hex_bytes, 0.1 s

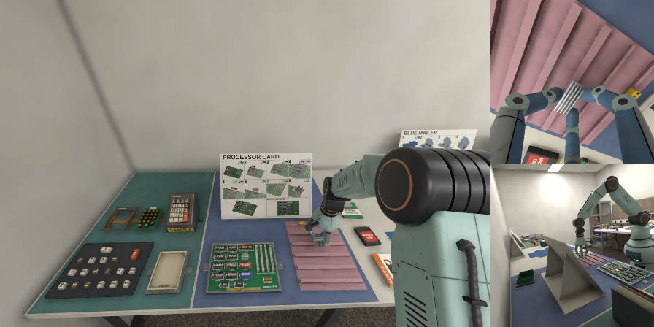R 290 642 429, -1 100 -1, 0 1 100, 27, tips 0 -22 146, 18 11 146, -18 11 146. Base. Camera 690, 0 56 83, 100 0 0

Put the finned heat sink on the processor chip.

8897F67C47FD8007F2D3B800800800800800800800800800800800800
